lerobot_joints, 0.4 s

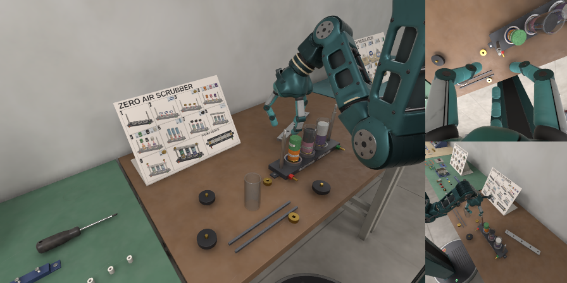R joints 27 -10 140 35 -104 135, 318 -54 1013, 1 -1 -100, -83 -56 0, 60, tips 0 -38 152, 33 19 153, -33 19 153. Torso joints 811. Base. Camera -55 435 1336, 72 -44 -53, -56 -83 -8
{"j1.pos": 27.1, "j2.pos": -9.8, "j3.pos": 139.6, "j4.pos": 35.2, "j5.pos": -104.4, "j6.pos": 135.3, "grip.pos": 40, "thumb_x.pos": 0.0, "thumb_y.pos": -38.2, "thumb_z.pos": 152.2, "index_x.pos": 32.8, "index_y.pos": 19.0, "index_z.pos": 152.7, "middle_x.pos": -33.0, "middle_y.pos": 19.0, "middle_z.pos": 152.6, "t1.pos": 811.0, "forward.pos": 0.0, "left.pos": 0.0, "turn_left.pos": 0.0}

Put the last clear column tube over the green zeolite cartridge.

{"j1.pos": 11.7, "j2.pos": -12.0, "j3.pos": 137.7, "j4.pos": 39.9, "j5.pos": -106.9, "j6.pos": 126.1, "grip.pos": 40, "thumb_x.pos": 0.0, "thumb_y.pos": -38.3, "thumb_z.pos": 152.2, "index_x.pos": 32.8, "index_y.pos": 19.3, "index_z.pos": 152.6, "middle_x.pos": -32.9, "middle_y.pos": 19.4, "middle_z.pos": 152.6, "t1.pos": 811.0, "forward.pos": 0.1, "left.pos": 0.0, "turn_left.pos": 0.0}
